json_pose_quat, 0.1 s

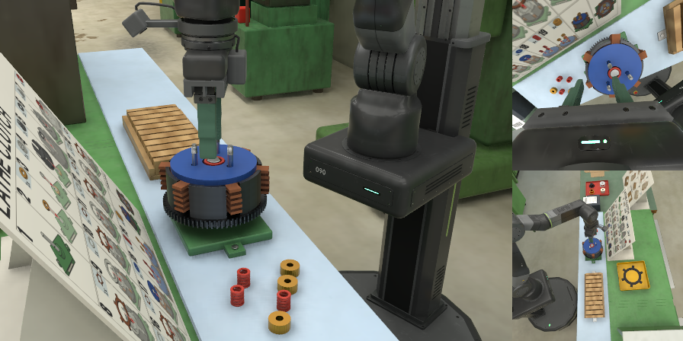R 595 79 154, 1 0 -100, -73 -69 -1, 53. Base. Camera 1024 593 429, -64 -64 -43, -71 70 0
{"arm": {"position": [0.595, 0.079, 0.154], "rotation": [0.001, -0.918, 0.396, -0.006], "gripper": 0.053}, "base": [0.000, 0.000, 0.000]}

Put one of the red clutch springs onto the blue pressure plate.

{"arm": {"position": [0.603, 0.097, 0.161], "rotation": [0.002, -0.960, 0.280, -0.005], "gripper": 0.028}}
